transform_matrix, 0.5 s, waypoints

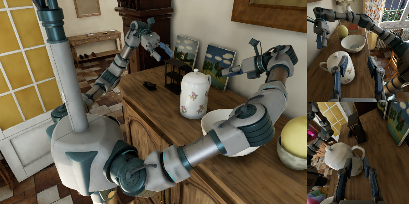R 570 -216 1545, 7 86 -50, 89 -28 -36, 30. L 412 6 1621, -21 -91 -36, -96 27 -12, 50. Base. Camera -233 -557 1899, 61 61 -51, 69 -73 -4
right matrix: 0.451 0.890 0.066 0.570 0.422 -0.278 0.863 -0.216 0.787 -0.361 -0.501 1.545; gripper: 0.030
left matrix: -0.201 -0.957 -0.210 0.412 -0.316 0.266 -0.911 0.006 0.927 -0.116 -0.356 1.621; gripper: 0.050
base: 0.000 0.000 0.000

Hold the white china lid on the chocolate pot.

done
